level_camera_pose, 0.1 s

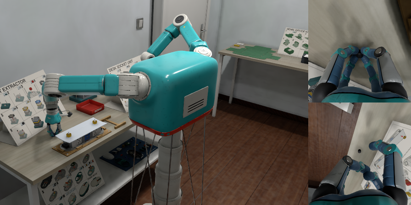R -13 766 1841, 0 100 0, -48 0 88, 0, tips 0 18 98, 33 0 123, 0 20 87, -33 0 123. L -500 899 1519, 0 100 1, 90 0 -44, 12, tips 0 12 123, 12 0 124, 0 -13 124, -13 0 124. Base. Camera 912, 2 41 91, 100 -4 0
R497692710500600500452500588000t500500500i500500500m500500500r500500500 L375725630500600501590500456012t500500500i500500500m500500500r500500500 B500500500

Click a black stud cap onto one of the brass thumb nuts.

Rt500504491m500500504 L375725630500600501590500456000t500490496i488500493m500514493r512500493
